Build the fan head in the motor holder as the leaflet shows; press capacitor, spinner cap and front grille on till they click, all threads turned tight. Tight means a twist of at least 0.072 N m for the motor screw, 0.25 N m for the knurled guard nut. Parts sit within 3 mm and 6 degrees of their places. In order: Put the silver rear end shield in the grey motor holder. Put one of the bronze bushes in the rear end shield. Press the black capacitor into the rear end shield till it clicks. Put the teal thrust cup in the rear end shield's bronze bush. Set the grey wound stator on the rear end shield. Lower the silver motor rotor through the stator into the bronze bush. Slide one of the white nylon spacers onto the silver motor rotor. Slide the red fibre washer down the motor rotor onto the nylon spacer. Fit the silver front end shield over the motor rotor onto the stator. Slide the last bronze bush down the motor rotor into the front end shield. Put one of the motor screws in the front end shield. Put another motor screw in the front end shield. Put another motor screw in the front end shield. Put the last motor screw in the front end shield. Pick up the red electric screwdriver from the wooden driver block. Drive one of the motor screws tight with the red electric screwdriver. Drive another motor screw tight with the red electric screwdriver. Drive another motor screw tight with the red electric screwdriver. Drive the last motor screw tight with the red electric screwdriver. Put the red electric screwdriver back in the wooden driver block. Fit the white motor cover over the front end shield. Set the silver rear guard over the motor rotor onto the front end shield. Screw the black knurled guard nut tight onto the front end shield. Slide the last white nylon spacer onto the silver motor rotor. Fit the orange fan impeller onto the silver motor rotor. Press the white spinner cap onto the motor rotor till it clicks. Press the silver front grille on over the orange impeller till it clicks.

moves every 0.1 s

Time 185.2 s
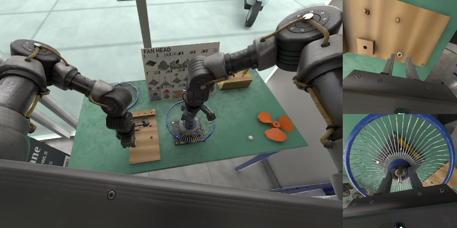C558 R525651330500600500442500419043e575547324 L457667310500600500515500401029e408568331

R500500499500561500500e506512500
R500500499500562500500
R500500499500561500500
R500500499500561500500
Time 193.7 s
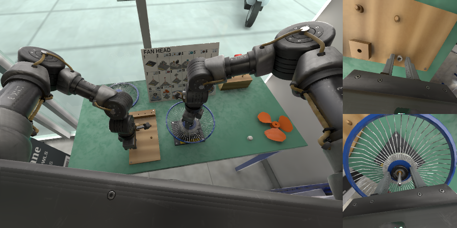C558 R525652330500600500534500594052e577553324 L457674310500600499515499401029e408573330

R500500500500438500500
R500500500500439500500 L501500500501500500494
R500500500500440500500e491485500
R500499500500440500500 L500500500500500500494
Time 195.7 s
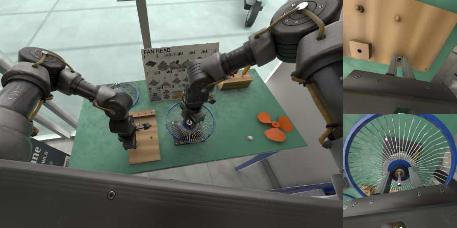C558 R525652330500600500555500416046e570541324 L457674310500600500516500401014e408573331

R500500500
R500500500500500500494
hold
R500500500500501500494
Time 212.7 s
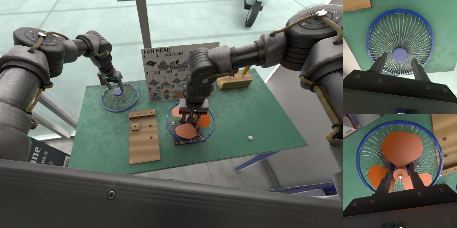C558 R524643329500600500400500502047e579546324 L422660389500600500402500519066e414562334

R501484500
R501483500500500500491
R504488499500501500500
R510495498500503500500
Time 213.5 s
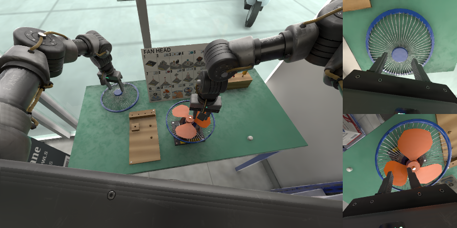C558 R537636327500600500401500513038e592541321 L422660389500600500402501519066e414562334

R554502494500515500500
R555504493500515500500
R557507493500515500500
R556510493500515500500
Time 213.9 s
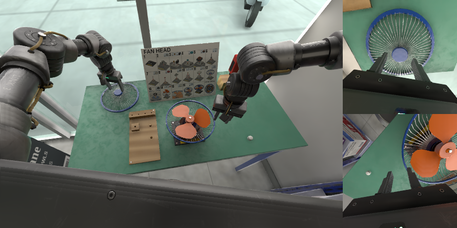C558 R560638325499600500406499535038e613542313 L422660389500600500402500519066e414562334

R555514493500515499500
R553518494500515499500e541510472
R553523494500515500500e538513470
R552524494500514500500
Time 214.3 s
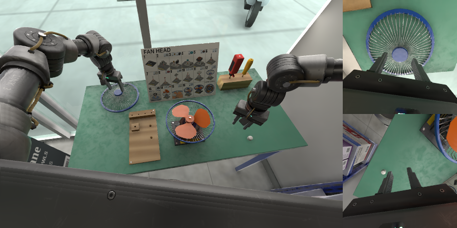C558 R582645322500600500416500554038e631547301 L422660389500600500402500519066e414562334

R551525494500514500500
R546525494500513500500
R538526495500511499500
R528526497500508499500
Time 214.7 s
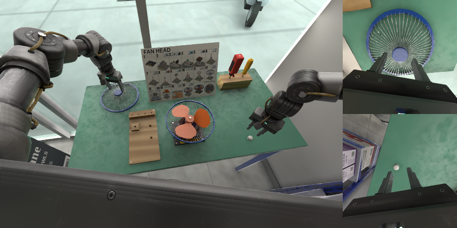C558 R601656320500600500427500569038e642554289 L422660390500600500402500519066e414562334

R516525499
R508524499500502500500
R503519499
R500513499e498505502
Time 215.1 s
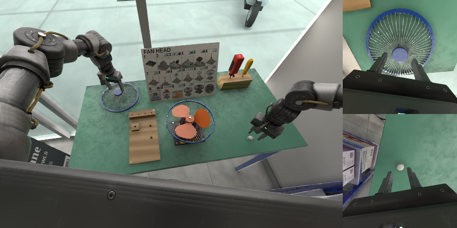C558 R606666320500600499430501572038e643560288 L422660389500600500402500519066e414562334

R499506500
hold
hold
hold
hold
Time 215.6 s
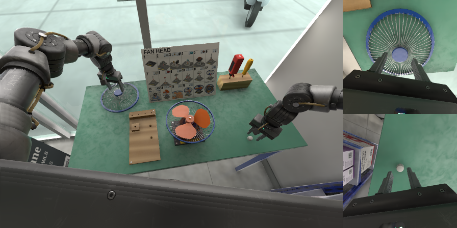C558 R606668320500600500430500572038e643560288 L422660389500600500402500519066e414562334

R500503500
R500508500
R500516500
R500520500
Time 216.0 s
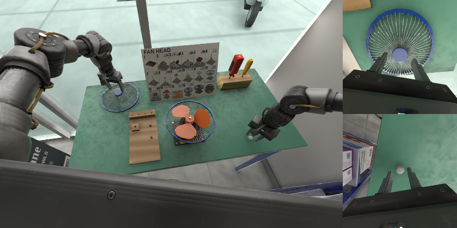C558 R606672320500600499430500572038e642563289 L422660390500600500402500519066e414562334

R500517499
R500511500
hold
R500501500
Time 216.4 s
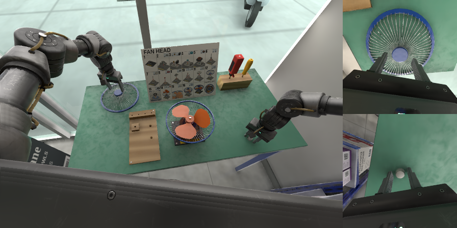C558 R606676320500600499430500572038e641566290 L422660389500600500402500519066e414562334

hold
R500500500501500500462
hold
R500500500500500500500
hold
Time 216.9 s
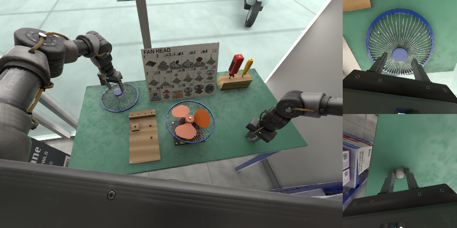C558 R606677320500600500430500572024e641566289 L422660389500600500402500519066e414562334

hold
hold
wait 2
R500494500
R500488500
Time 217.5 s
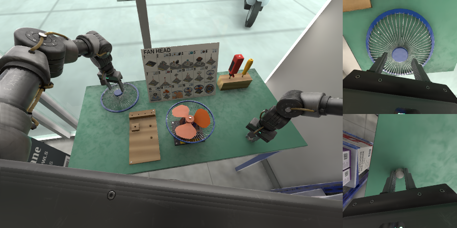C558 R606676320500600500430500572023e641566289 L422660389500600500402500519066e414562334

R499480500
R496474500
R489470501e499481504
R481469502e496480508
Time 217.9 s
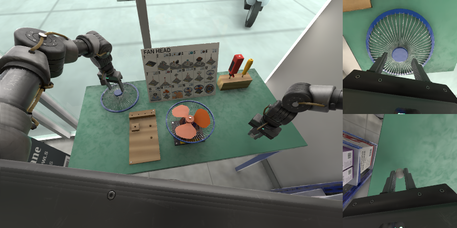C558 R604666320500600500430500572023e642560289 L422660390500600500402500519066e414563334

R470469504e488483516
R462469505e482483522
R455469506
R452470506
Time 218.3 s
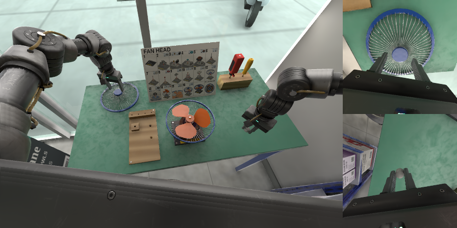C558 R590652322500600500430500572023e636551297 L422659389500600500402500519066e414562334

R450470506
R449472506 L500500499
R448474507e458480529
R448477506e458483526
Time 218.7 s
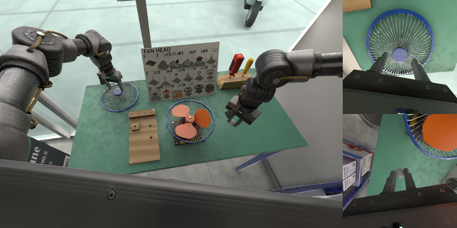C558 R569641324500600500430500572023e620545309 L422660389500600500402500519066e414562334

R448480507e455486524
R448484506
R448484507e450484519
R449487506e449480515
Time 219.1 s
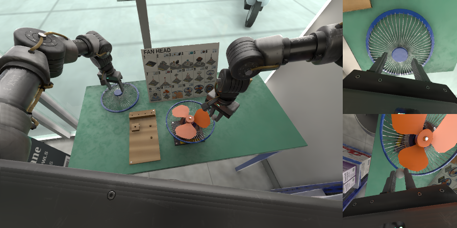C558 R547634327500600500430500572023e601539318 L422661389500600500402500519066e414563334

R452490506e453484511
R457494505
R466497504
R476499503
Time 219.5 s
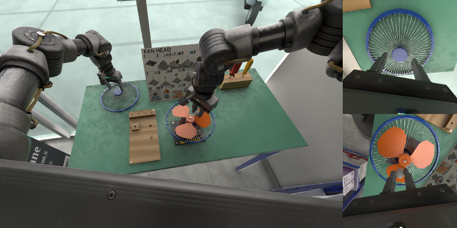C558 R529630329500600500430500572023e584535322 L422660389501600500402501519066e414562334

R486501502
R494503501
R498505501
R500505500
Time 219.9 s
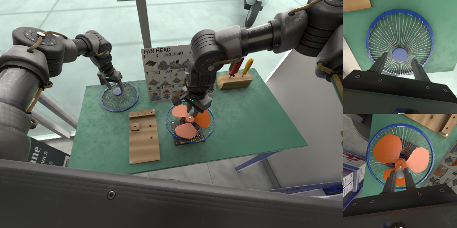C558 R525631330500600500430500572023e580536323 L422660389500600500402500519066e414562334

hold
hold
hold
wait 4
R499504500 L500503500
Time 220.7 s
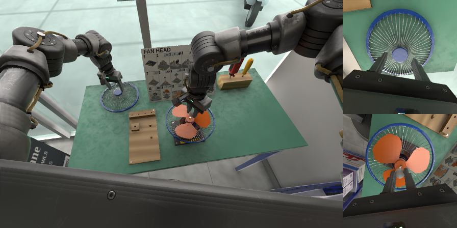C558 R525632330500600500430500572023e580537323 L422660389500600500402500519066e414562334

R499508500 L500507501
R499513500 L500514501
R499515501 L500517501
R499514501 L500515500
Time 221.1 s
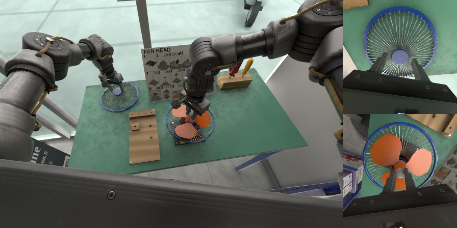C558 R525637330500600500430500572023e579540323 L422665390500600500402501519066e416566334

R500511500 L500508500501500501460
R500508500 L500504500500500500460
R500507499 L500501500500500500460
R500507500 L501500500500500500460
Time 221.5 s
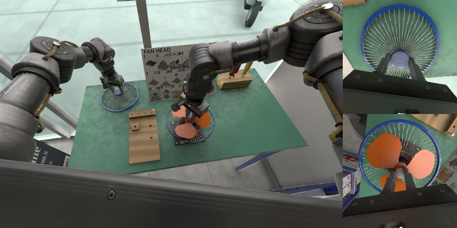C558 R525641330500600500430500572023e578544324 L422667390500600500402500519049e418568335

R500507500 L500500500500500500490
R500508500 L500500500500500500490
R500509500 L500500500500500500490
L500500501
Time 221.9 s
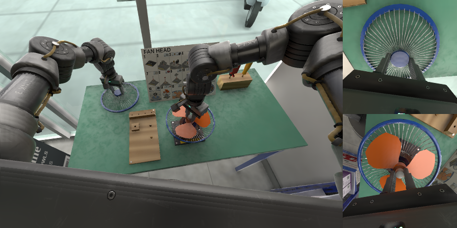C558 R525641331500600500430500572023e578544324 L422667390500600500402500519049e418568335

hold
R501507500
R501505500
R501502500
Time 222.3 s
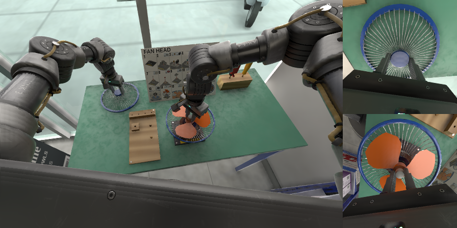C558 R525641330500600500430500572023e578544324 L422667390500600500402500519049e418568335

R500499500
R500497500
R500496500
hold
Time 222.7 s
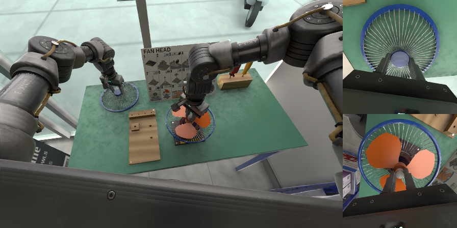C558 R525640330500600500430500572023e578543324 L422667390500600500402500519049e417568334

hold
R500500500
R500502499500500500511
hold
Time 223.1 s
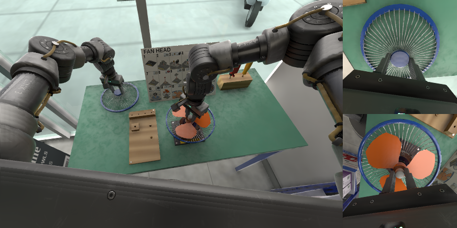C558 R525641330500600500430500572032e578544324 L422667390500600500402500519049e418568334

R500501500
hold
R500499500
R500494499 L500496500
R500488500 L500490500
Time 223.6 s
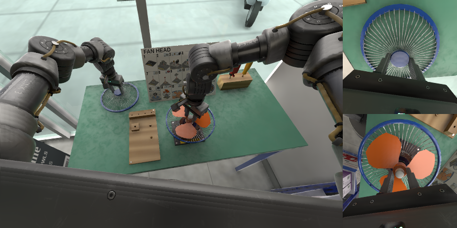C558 R524640330500600500430500572034e578543324 L422667390500600500402500519049e417567334

R501483500 L500482499
R502482499 L502477497
R505484499e506486498 L505473491
R509489500e508487497 L510474484
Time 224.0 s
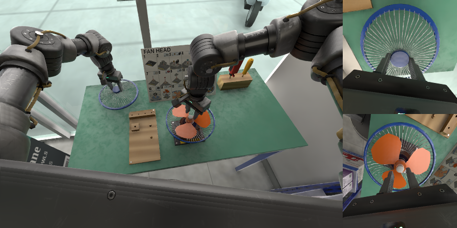C558 R525634330500600500430500572034e580538323 L423658388500600500402500519049e412560334

R519493501 L515475475
R529494502 L520477467
R540493503 L525476461
R548494503 L529477456
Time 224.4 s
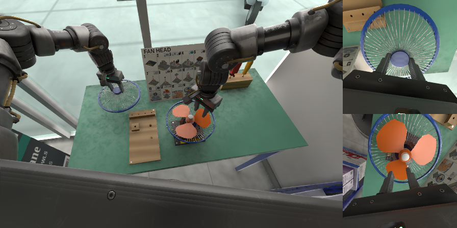C558 R537630331500600500430500572034e591535320 L431648376500600501402500519049e401551330

R552494503 L531476454
R553494503 L531476455e494484496
R553493503 L534477460
R553493504 L537478465e514482505
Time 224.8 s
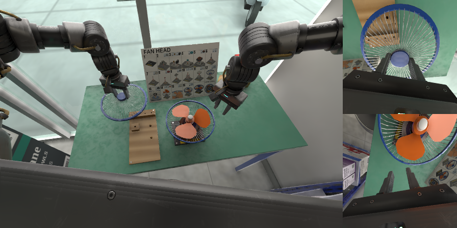C558 R558628333500600500430500572034e610533313 L444639358500600501402500519049e397545328

R553494504 L543479471499501500500e525477509
R553495504 L547479476e533478511
R551496504 L550481481e539483512
R546497503 L553483484e545480511
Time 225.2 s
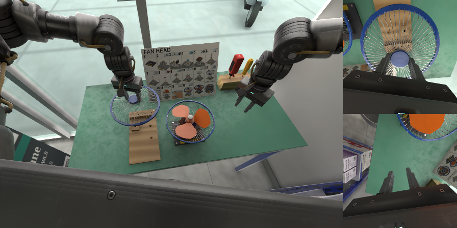C558 R580626334500600500430500572034e626532303 L462630348500600500402500520049e409537332

R536498502 L552486485e548481509
R527499502 L552489485e548486507
R516501502 L552492484
R508502501 L552495484
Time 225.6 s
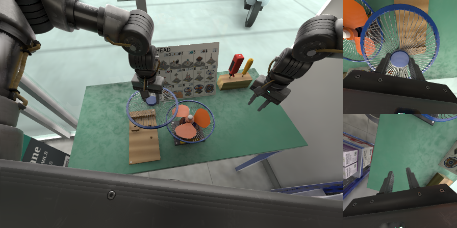C558 R592625335500600500430500572034e632532297 L484625342500600500402500520049e429531335

R502504500 L551498485
R500504500 L552499485
L552500485
L551499485
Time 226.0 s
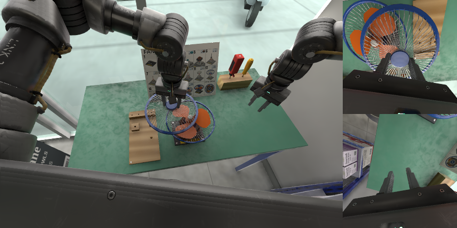C558 R592627335500600500430500572034e633533297 L506625335500600500402500520049e450532336

L545499486
L538500489
L528500492
L518500495
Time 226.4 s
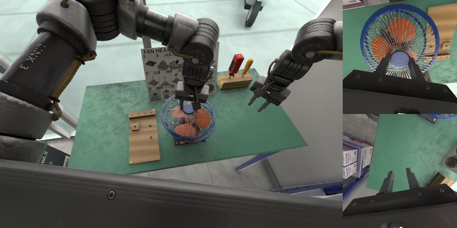C558 R592627335500600500430500572034e632533297 L522625331500600500402500520049e465534333

L509504497
L503509499
L500512499e503505500
L500511500
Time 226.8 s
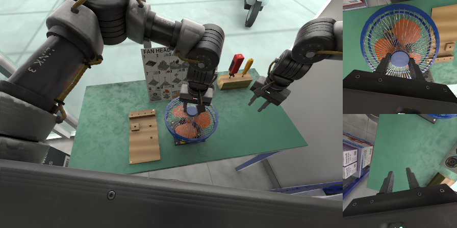C558 R592627335500600500430500572034e633533297 L525628330500600500402500520049e468536332

L500507500
hold
hold
hold
hold
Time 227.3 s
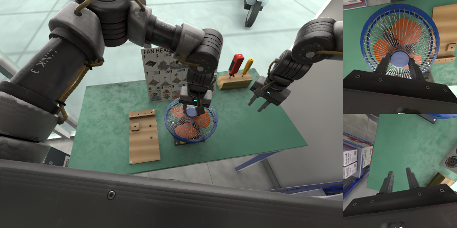C558 R592627335500600500430500572034e633533297 L525630330500600500402500520049e469537332

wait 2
L500502500
L500504500
L500507500
L500509500
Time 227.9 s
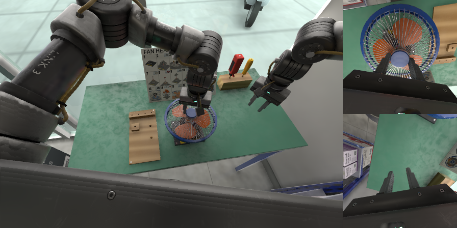C558 R592627335500600500430500572034e633533297 L525632330500600500402500520049e469538332

L500510500
L500510499
L500508499
L500507500
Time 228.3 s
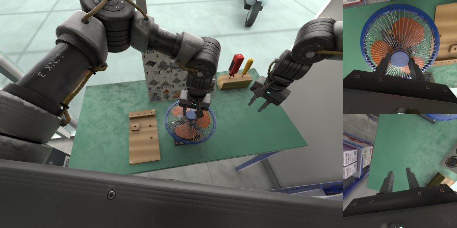C558 R592627335500600500430500572034e633533297 L525635330500600500402500520049e469541333

L500509500
L500512500
L500514500
L500514500
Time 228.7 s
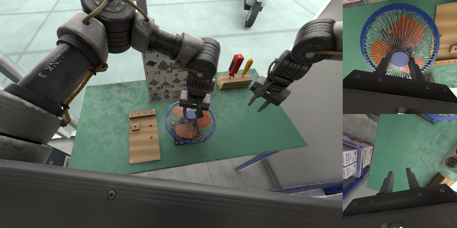C558 R592627336500600500430500572034e633533298 L525636331500600501402500520049e470541333

hold
R501501502
L500512500
L500510500
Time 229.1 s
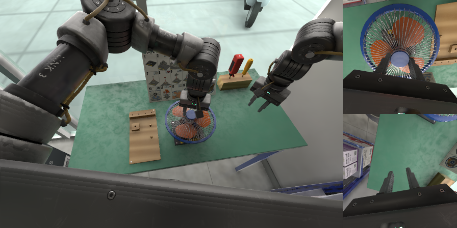C558 R593627336500600500430500572034e633533298 L525636331500600501402500520049e470541334

L500506500
L500502500
L500499500
L500497500
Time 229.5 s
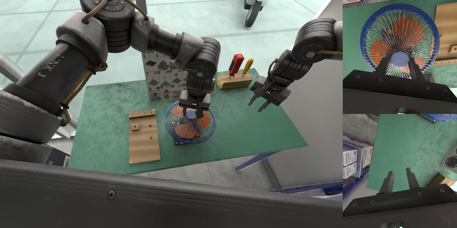C558 R592627335500600500430500572034e633533297 L525635330500600500402500520049e469541333

hold
hold
L500499499
L500500499500500500513
hold
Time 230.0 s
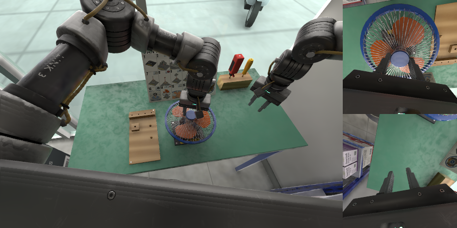C558 R592627335500600500430500572034e633533297 L525635330500600500402500520049e470541333

L500501500
hold
L499500500
L499495500
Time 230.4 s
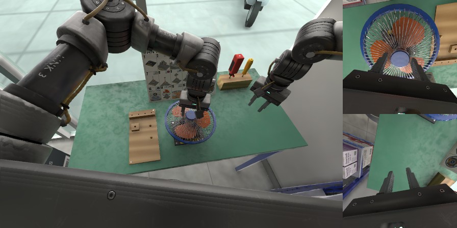C558 R592627335500600500430500572034e633533297 L525635330500600500402500520062e469541333

L499489500
L499483500
L498480499
L493481497
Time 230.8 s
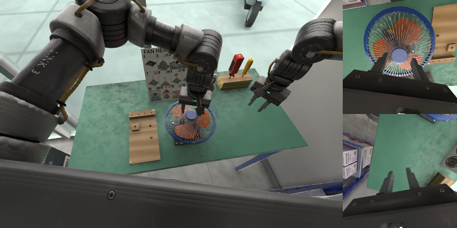C558 R592627335500600500430500572034e633533297 L524629330500600500402500520062e468537333

L486484496
L476486494e478483503
L467486492e471475502
L459486489e464476502
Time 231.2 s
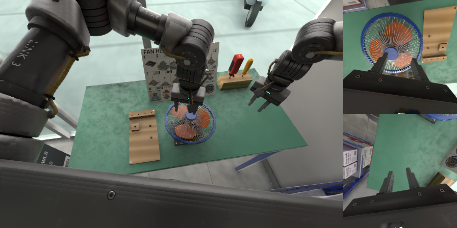C558 R592627335500600500430500572034e632533297 L516623328500600500402500520062e460529333

L454486487e459481502
L451486486
L451487487
L453490487
